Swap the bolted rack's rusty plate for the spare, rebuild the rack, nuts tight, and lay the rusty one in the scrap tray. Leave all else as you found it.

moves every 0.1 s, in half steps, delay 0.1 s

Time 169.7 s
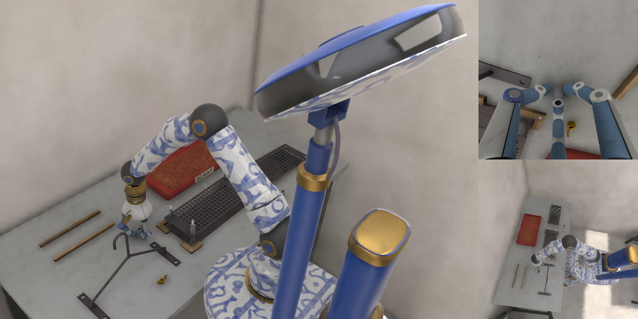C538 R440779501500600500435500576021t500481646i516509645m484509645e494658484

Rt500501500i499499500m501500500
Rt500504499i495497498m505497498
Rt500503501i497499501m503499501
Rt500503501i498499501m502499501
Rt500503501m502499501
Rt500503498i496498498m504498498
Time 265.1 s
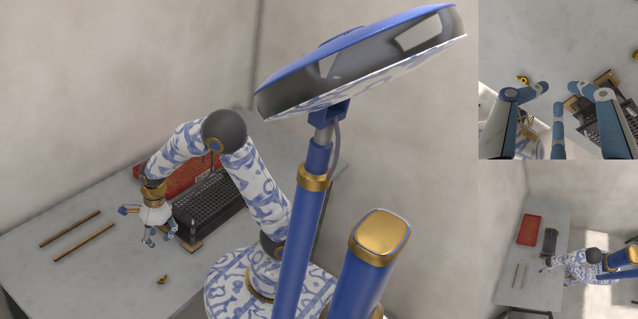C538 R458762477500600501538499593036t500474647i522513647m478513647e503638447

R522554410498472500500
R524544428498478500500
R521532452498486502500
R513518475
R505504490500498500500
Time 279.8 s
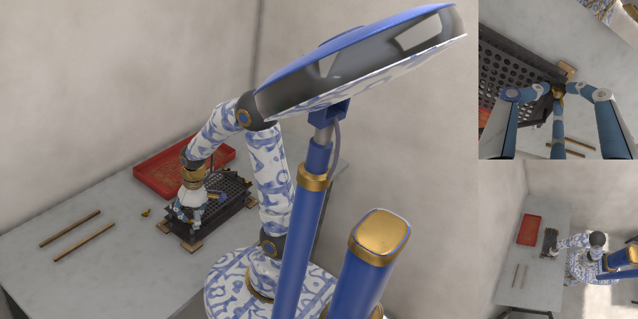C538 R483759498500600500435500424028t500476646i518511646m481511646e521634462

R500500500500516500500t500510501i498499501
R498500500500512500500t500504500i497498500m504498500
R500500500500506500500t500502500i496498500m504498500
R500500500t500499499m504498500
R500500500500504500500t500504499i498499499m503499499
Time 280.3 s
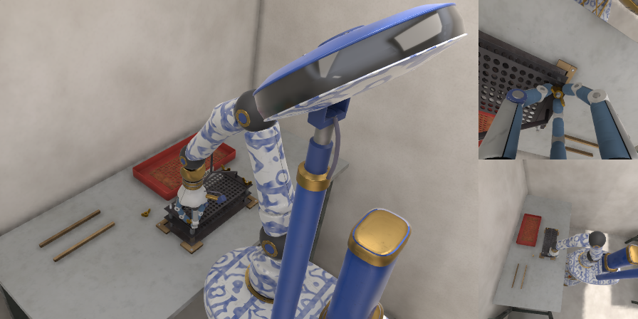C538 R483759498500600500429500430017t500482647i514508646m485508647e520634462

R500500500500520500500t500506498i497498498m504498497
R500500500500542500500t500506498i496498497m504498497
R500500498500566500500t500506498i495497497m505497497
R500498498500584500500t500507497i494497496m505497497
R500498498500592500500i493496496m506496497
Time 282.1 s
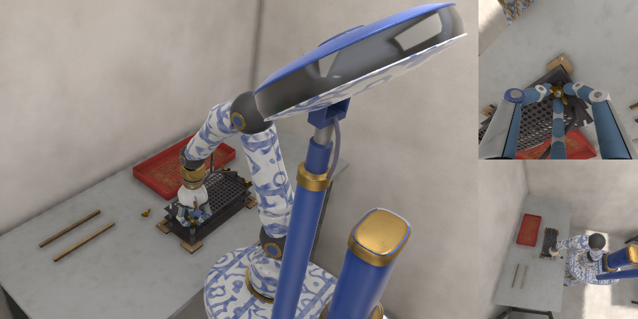C538 R483759498500600500404500527022t500480646i517509646m485509646e518634460

R500476500t500494500i504502500m492505501
R500450500500498500500t500494500m492505501
R498422502500488500500t500497500m496502500
R493404505500476500500t500501500i501501500m500500499
R483396510500466500500m502499500
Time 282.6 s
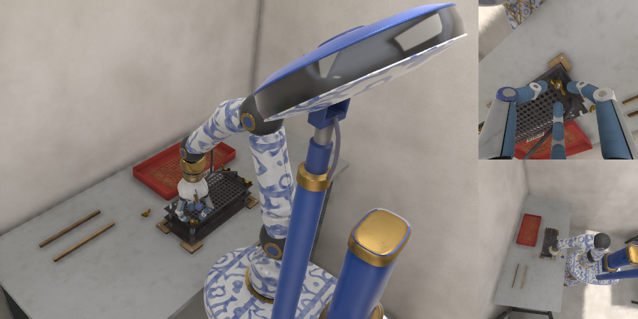C538 R483749498500600500403500524038t500472647i522512647m476514647e525631455

R472398519500458500500
R454410531498454500500t500501500
R437426541498450498500
R422452550500448498500
R413476557500444500500
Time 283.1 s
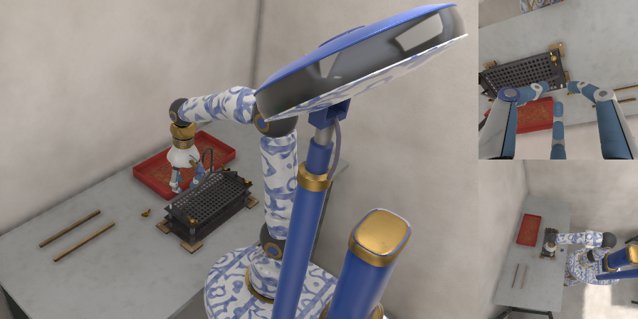C538 R474725504500600499401500487036t500474646i522513647m477513647e528630453

R409502561500442500500
R411524559500442502500
R422550552500442502500
R433570545502442502500e432550549
R446588536502442502500e441548542
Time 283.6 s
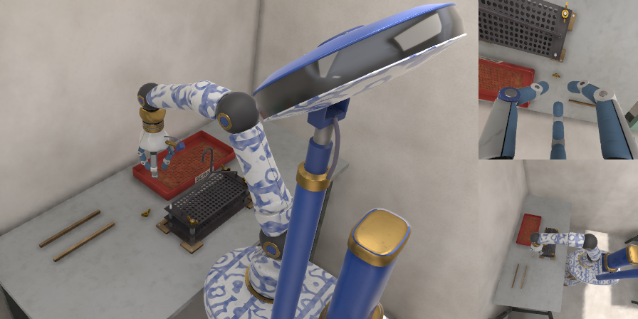C538 R451726519501600499420500440036t500474646i522513647m477513647e509640467

R461600526502446502500
R474606517502448502500
R483608512502452502500
R487608507500456502500
R494600503500464502500
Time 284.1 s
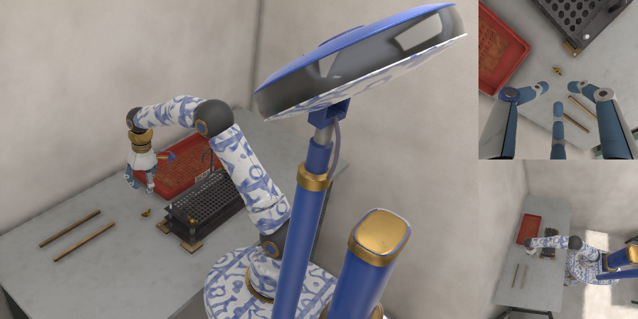C538 R441752525500600499458500409036t500474646i522513647m477513647e496652478

R498576502502476502500
R500550500502486500500
R500530500500490500500
R500524500500494500500
R500522500500496500500
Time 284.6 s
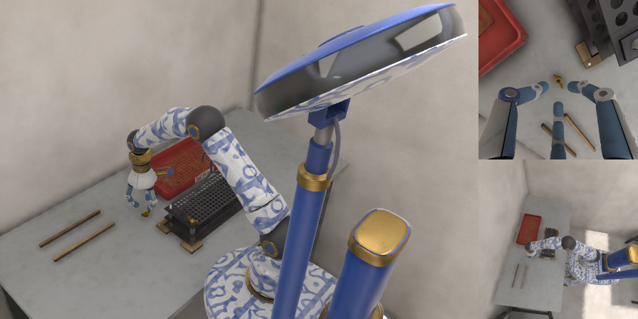C538 R440769526500600499478499403036t500474646i522513647m477513647e492660484

R500520500500496500500
R500512500500496502500
hold
hold
hold
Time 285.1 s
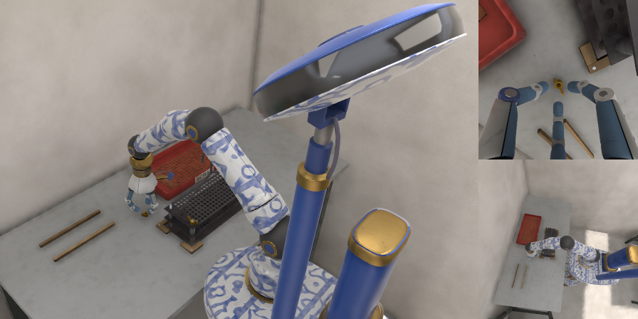C538 R440773526500600499481499402036t500474646i522513647m477513647e491662486

hold
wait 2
R502514500500504500500t500501500i498499499m502499499
R502530500500506500500t500504499i494497498m506496498
R502536500t500502500i498499500m502499500
R502532500t500504501i497498501m503498501
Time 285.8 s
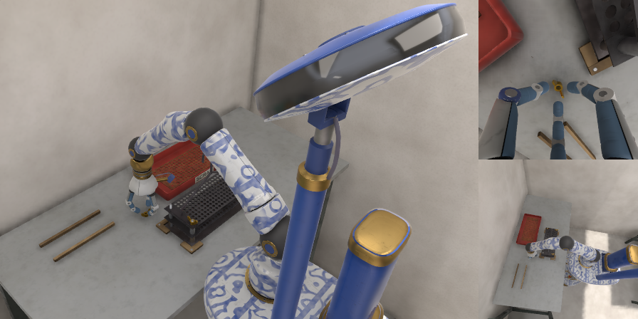C538 R441776526499600499479499402032t500476646i520512646m479512646e490663486

R500518500t500504501i498498501m503498501
R500506500t500502500i499499500m501499500
Rt500504498i495497498m506497498
Rt500506497i492496496m508495496
Ri493496497
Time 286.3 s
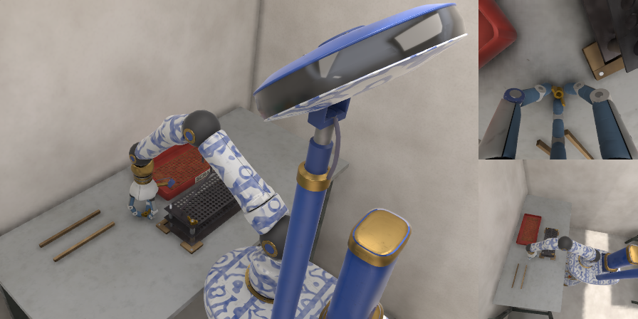C538 R441781526499600499478499402023t500480646i517510646m483510646e489665487

Rt500503499
Rm503499499
hold
hold
R500480500
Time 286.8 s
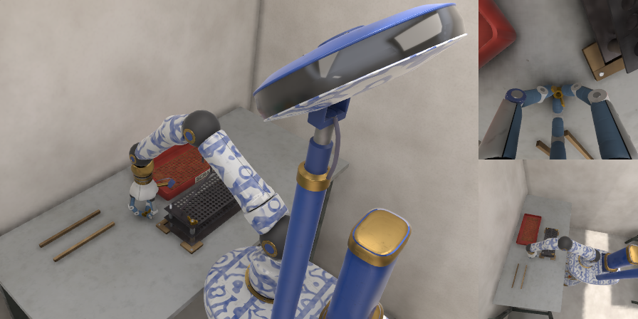C538 R441781526499600499478499402014t500484645i513507645m488506644e489665487

R502456498
R513428493500502500500
R526412487500504498500e534442463
R541406478500504498500e543434456
R553412474500504500500
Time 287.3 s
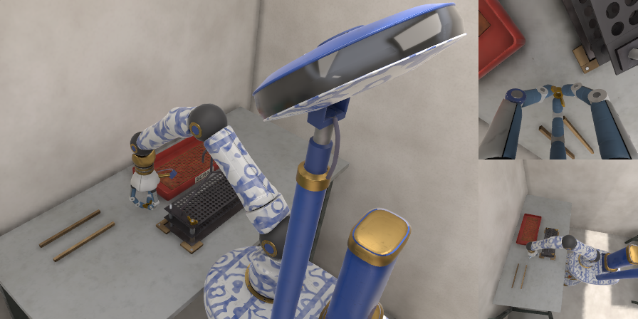C538 R443767525499600500477500403014t500484645i513507645m488506644e494657483

R568424467500504500500
R574442464498504498500
R566470467498504498500
R553492474
R530502485
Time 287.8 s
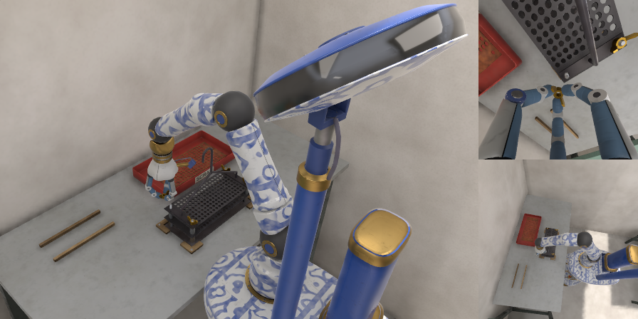C538 R460751516499600500473500404014t500484645i513507645m488506644e509641472

R511502495
hold
Ri496499499
hold
Rt500502500m504500499
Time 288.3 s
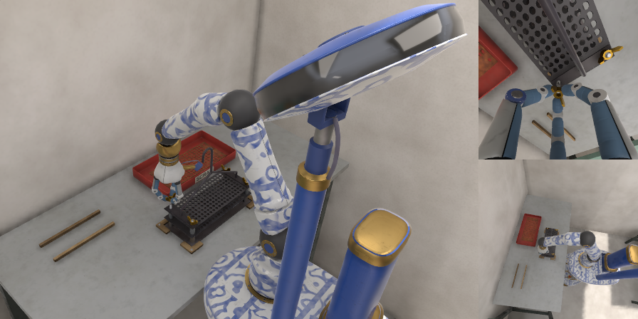C538 R464751514500600500473500404014t500484645i513507645m488506644e512640471

Ri496498498
Ri495498498
Rt500502499m504498498
hold
hold
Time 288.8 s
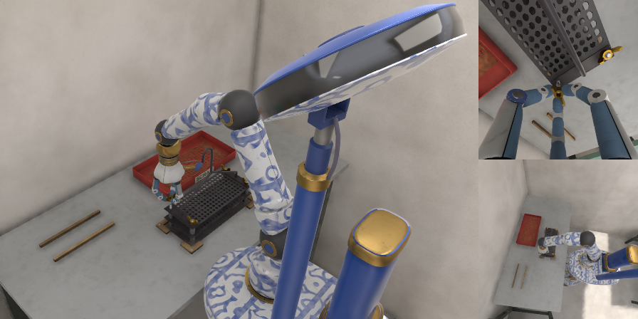C538 R464751514500600500473500404013t500485645i513507645m488507645e511640471

R500508500
R502518500
R502520500
R500516500
R500512500
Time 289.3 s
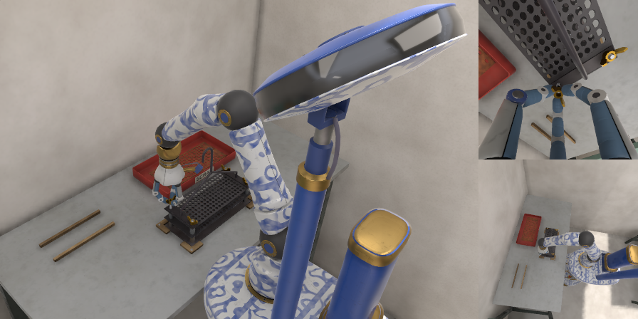C538 R464754515500600500473500404013t500485645i513507645m488506645e510641472

R500510500
R500510500i496497498
R500512500500504500500m504500499
R500510502500524500500
R500504502500546500500
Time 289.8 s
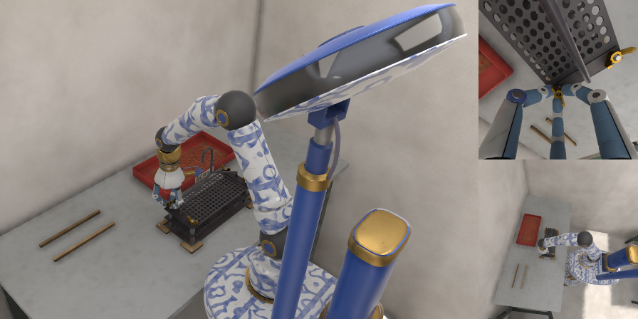C538 R464757514500600500472500404013t500485645i513507645m488506645e509642473

R502500500500558500500m504498498
R502500500500556500500i495498498
R502500500500536500500t500500501i497499499m501499499
Rt500501500m502499499
hold
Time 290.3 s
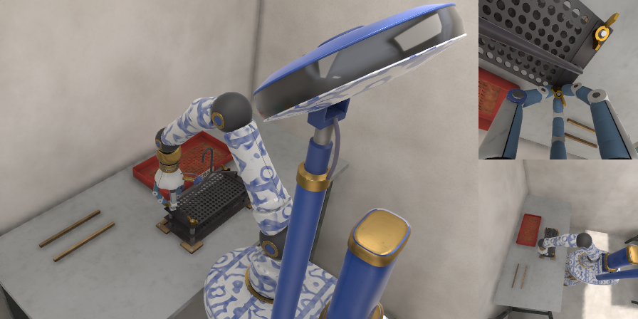C538 R464758515500600499435499424013t500485645i513507645m488507645e507642471

Ri496498498
Rm503498498
Rt500501499i495497498m504498498
hold
R500498498t500497500i500500499m499500500
R500498498500502500500t500489502i508505501m491505502
Rt500484502i514508501m485509502
R500498500t500486501
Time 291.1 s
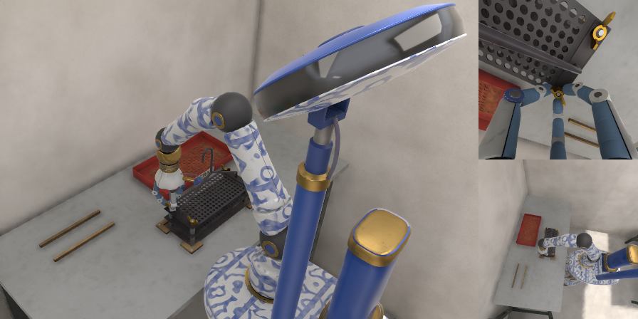C538 R464758514500600499434499425024t500478646i517510646m483509646e507642471

hold
Rt500498500
R498498498
R497498494i501501500
R493498491
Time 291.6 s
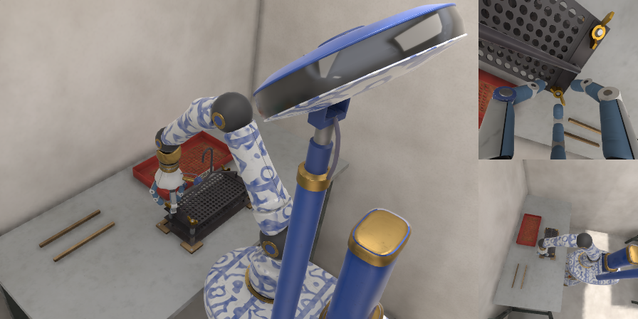C538 R463757514500600499434499425047t500468647i527515646m473516647e507642471

R493498489502500498500
R499500476509500493500
R503504458516500486500
R491508449520500482500
R475508455520500482500
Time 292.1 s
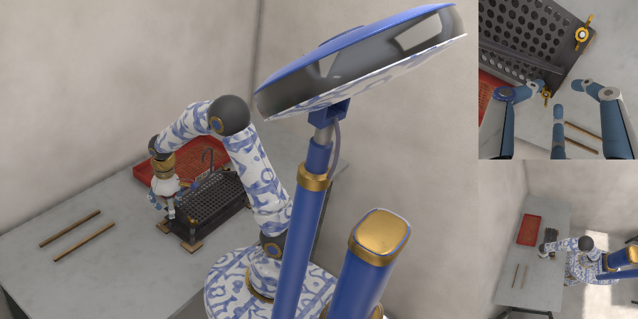C538 R463758509505600505434507425048t500467647i528516646m473516647e506641466

R458506475516500486500
R452506499511500491500t500504499e452526481
R461504524507500495500
R479502542
R505500549
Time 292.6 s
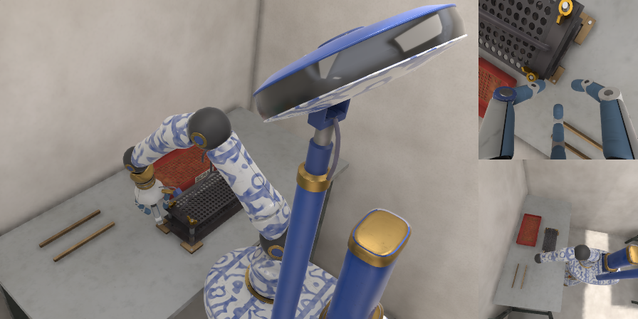C538 R454759506516597518436524427047t500469646i528516646m473516647e495645459

R528500541
R542500519
R547500495t500496501
R537500472t500495501
R521500456t500496501
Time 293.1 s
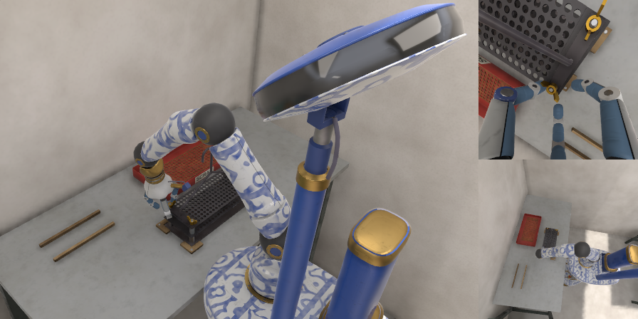C538 R461759512516597518436524427047t500469646i528516646m473516647e497644462

R495500455t500498500
R472500463
R458502483t500503499
R453502505t500505499
R465500528t500506499
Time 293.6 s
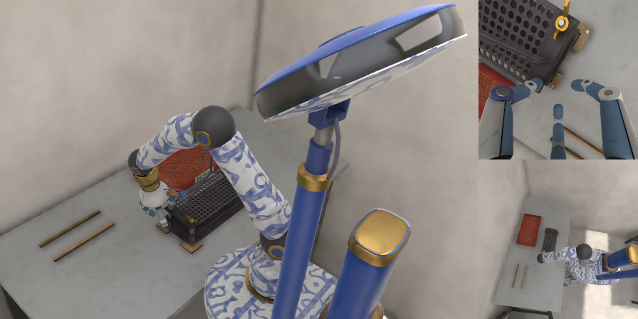C538 R457760504516597518436524427051t500464647i528516646m473516647e497644458

R481500544t500505499
R507500545
R530502535
R545500515
R547500493t500496502
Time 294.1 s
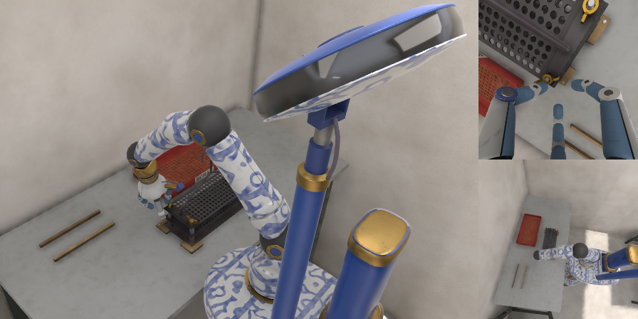C538 R457760513516597518436524427044t500473645i528516646m473516647e495646463

R538500468t500495502
R519500454t500496501
R491500455
R470500465
R457500487t500503499
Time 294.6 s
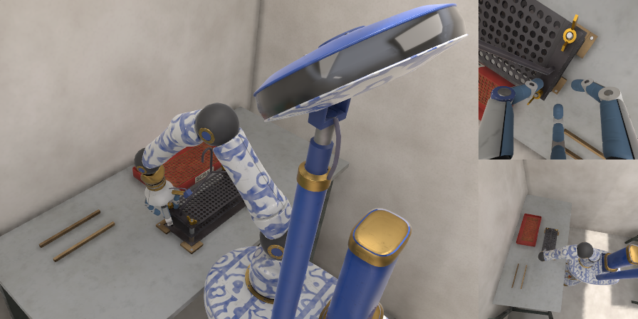C538 R461760505516597518436524427050t500464648i528516646m473516647e499643459

R455500509t500504499
R466500533t500505499
R485500545t500505499
R513500546
R533500534e509494507
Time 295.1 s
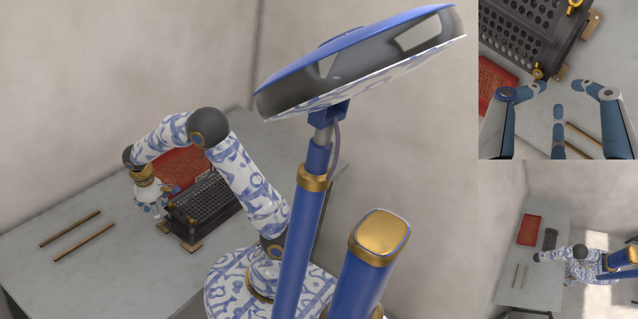C538 R454760510516597518436524427046t500471646i528516646m473516647e494647462

R545500511t500497501
R547502489t500495502
R538502468t500495501
R515500453t500497501
R487500454t500499500
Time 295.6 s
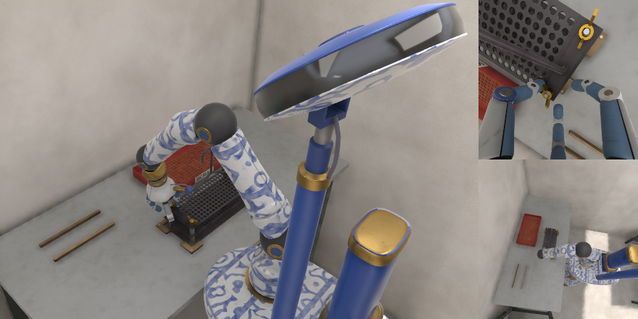C538 R463760509516597518436524427049t500467647i528516646m473516647e498643461

R467500466
R457500491t500503499
R456500513t500504499
R468500535t500505499
R489500547t500504499
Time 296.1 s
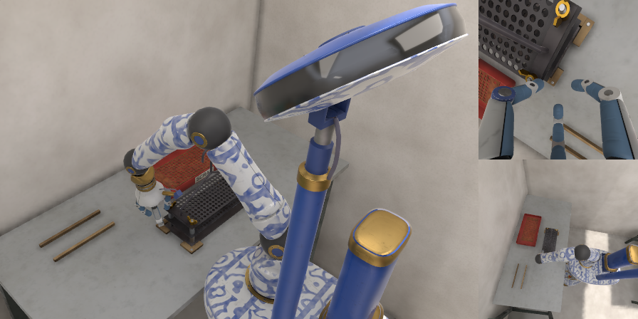C538 R454760505516597518436524427048t500467647i528516646m473516647e495645459

R515500544
R535500532500500502500
R544498507493500507500t500497501
R541494488487500513500t500495501
R527494493482500514500
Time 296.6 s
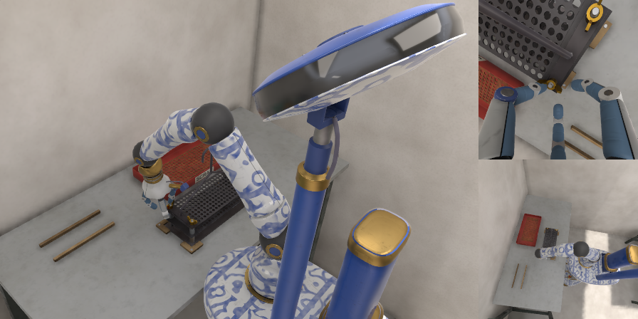C538 R459760512513598515435520426046t500470646i528516646m473516647e497645464

R513494507482500516500i498499500m503498499
R506494515482500514500i496498500m505497500
R511494513485500512500
R511496509491500509500i496498500m504498500
R509500509i496498500m504498500
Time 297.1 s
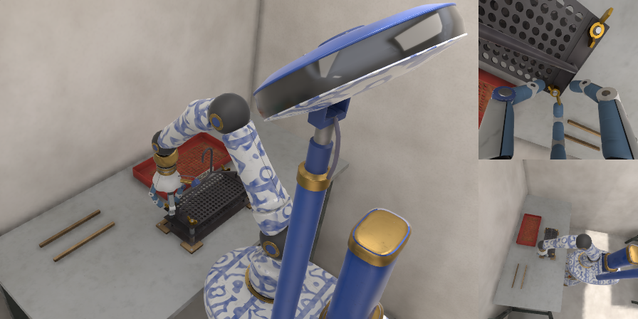C538 R463759514501600501434501424042t500468646i525514646m477513647e506642470

Ri496498500
R502502502t500502500i498498499m503498499
Rt500506499i494496498m507496497
Rt500504500i499499500m499500500
Rt500504500i500500501m498501501
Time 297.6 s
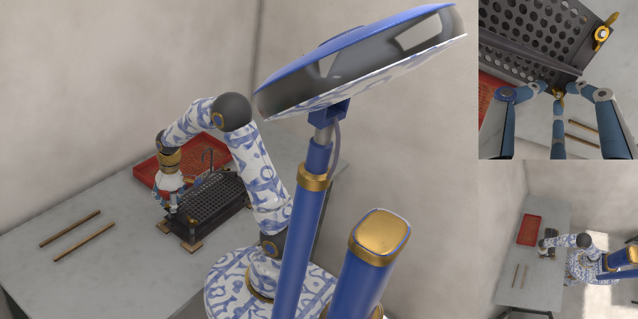C538 R464759515500600500435500424031t500471646i519511645m483510645e507642472

Rt500503500
Rt500504501
Rt500501500i499499499m502499499
R500500500500502500500t500503499i493496498m507496498
R500500500500510500500t500507497i489494496m512493496
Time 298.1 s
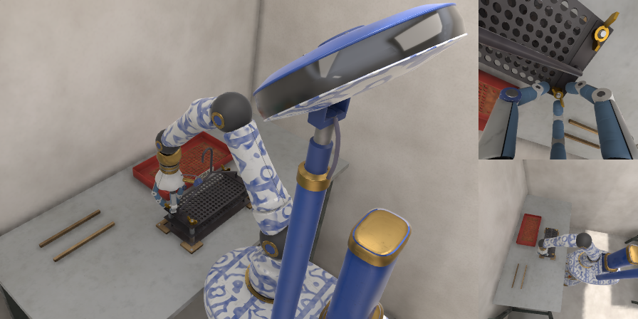C538 R464759514500600500434500424029t500475646i519511646m481511646e507642472

R498498500500516500500i490494496m511494496
Rt500506498i493496497
R500498500500504500500t500504499i493497497m508497496
Rt500500501i496499499m504499498
R500500500500504500500
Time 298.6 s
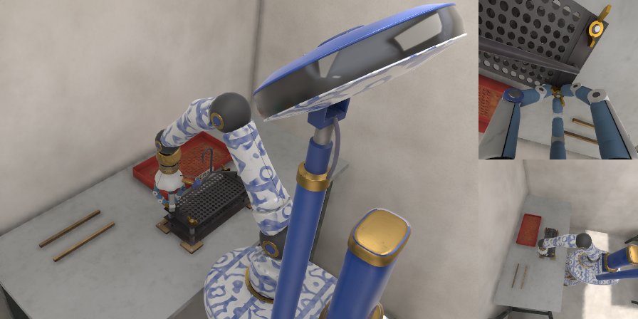C538 R463759514500600500429500430014t500483644i513506644m487506644e506642471

R500500500500520500500
R500498500500542500500
R502498500500568500500
R502500500500584500500
R502500500500592500500e480504480
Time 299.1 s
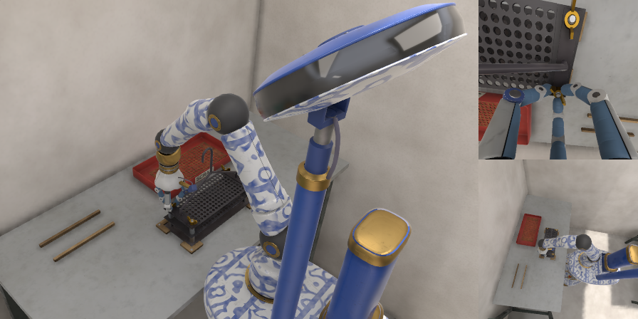C538 R463759515500600500408500461015t500482645i513506645m488507644e505642470

R500500500500590500500t500501499i494498498m504497498
R500500498500576500500t500502499i493498497m505496498
R500500498500558500500t500504498i492497496m506496497
R500500496500532500500
R500500496
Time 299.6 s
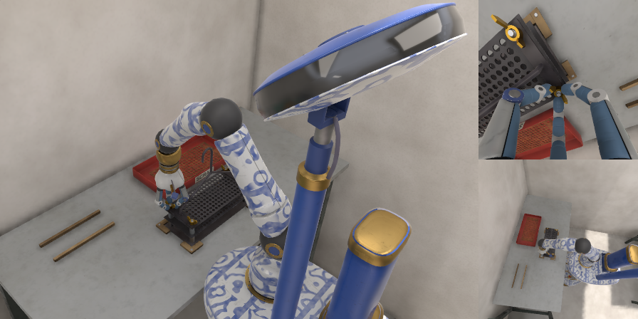C538 R463759515500600500404500526014t500481645i514506645m490507644e501643466

hold
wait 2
Rt500503499i493498497m503497498
Rt500501500i498500499m499500500
R500488496t500494501i506505501m490505502
R500470496t500487502i513509502m483509503
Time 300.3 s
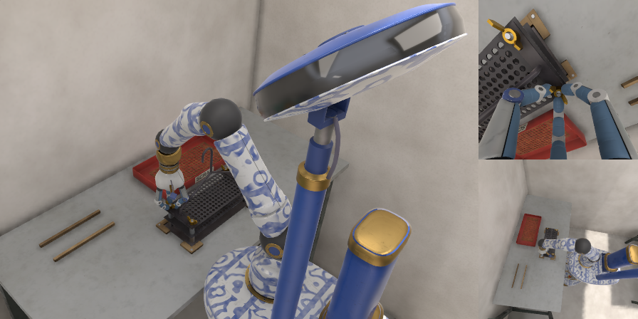C538 R464759515500600500404500528015t500481645i514507645m489507644e501643466

R498444496t500480501i519512501m480511502
R496422496t500479501i518511501m481511501
R495410489t500488500
R490410477
R480420460
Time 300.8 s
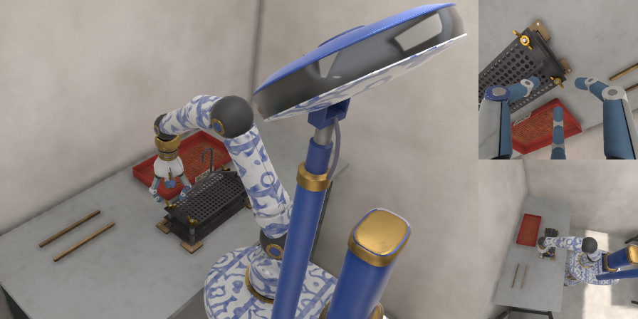C538 R463743513499600500404500528066t500457647i535520647m465520647e508638461

R470440440
R462462425
R459480417
R464492426
R472496443
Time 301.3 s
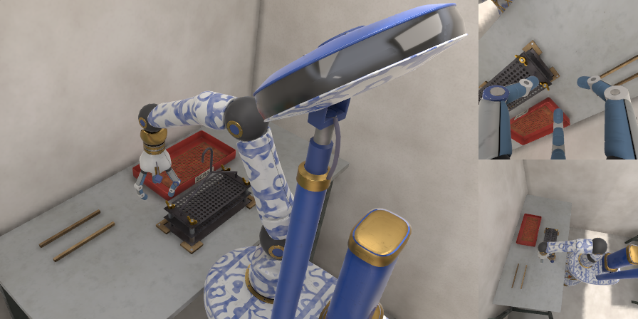C538 R455729497500600500404500528070t500457647i537521647m463522647e515634453

R482498462
hold
hold
hold
R500500500
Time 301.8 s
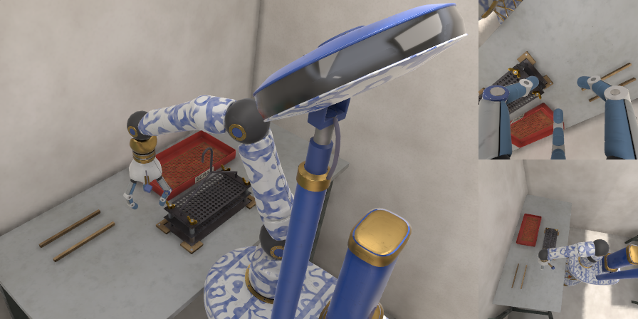C538 R451729489500600500404500528070t500457647i537521647m463522647e515633451

hold
hold
hold
hold
hold
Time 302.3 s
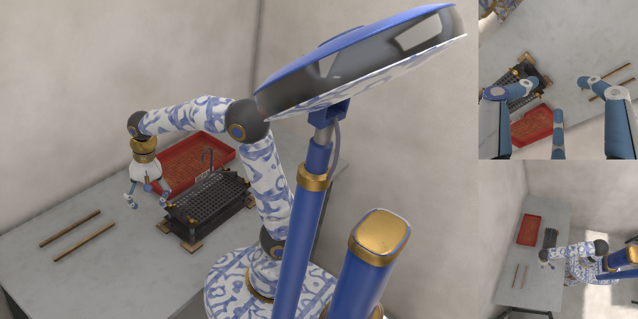C538 R451729488500600500404500528070t500457647i537521647m463522647e515633451

hold
hold
hold
hold
hold
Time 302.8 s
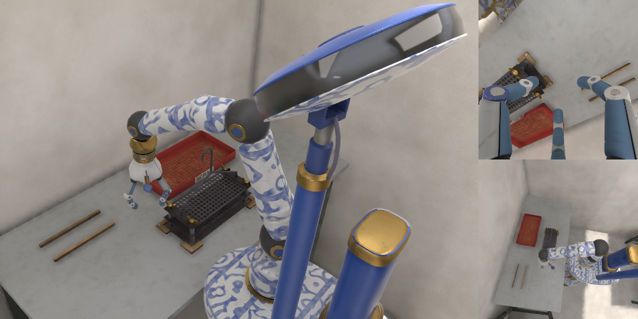C538 R451729488500600500404500528070t500457647i537521647m463522647e515633451

done
